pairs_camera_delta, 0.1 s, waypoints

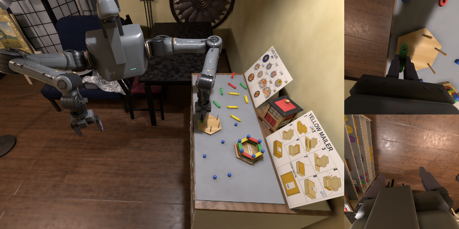R -410 83 930, 4 66 75, -96 24 -16, 94. L 192 18 1201, 4 66 75, 100 -2 -4, 17. Base. Camera 1011, -4 -66 -75

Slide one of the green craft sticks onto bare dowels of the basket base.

R: position x=+0 y=+0 z=+0 | L: position x=+0 y=+7 z=+8 rotation rx=-0.5 ry=+0.5 rz=+0.3 grip=-17 | base forward=+0 left=+0 turn_left=+0.0
